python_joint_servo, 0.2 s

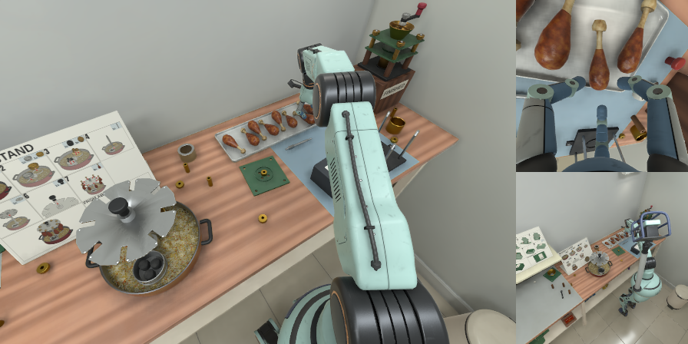R joints 32 59 45 -11 59 73, 581 -431 67, 4 -29 -96, -17 -95 28, 54, tips 0 -36 146, 29 17 146, -30 17 146. Torso joints 286. Base. Head -32 52. Camera 35 170 670, 52 -33 -79, -53 -85 0
arm.servo_j([0.550, 1.036, 0.783, -0.189, 1.038, 1.274])
arm.gripper.move(0.054)
arm.move_thumb(0.000, -0.036, 0.146)
arm.move_index(0.029, 0.017, 0.146)
arm.move_middle(-0.030, 0.017, 0.146)
torso.move(0.286)
base.move(0.000, 0.000, 0.000)
head.move(-0.558, 0.907)

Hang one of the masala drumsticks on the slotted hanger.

arm.servo_j([0.549, 1.060, 0.779, -0.188, 1.015, 1.262])
arm.gripper.move(0.034)
arm.move_thumb(0.000, -0.025, 0.143)
arm.move_index(0.016, 0.009, 0.142)
arm.move_middle(-0.017, 0.009, 0.142)
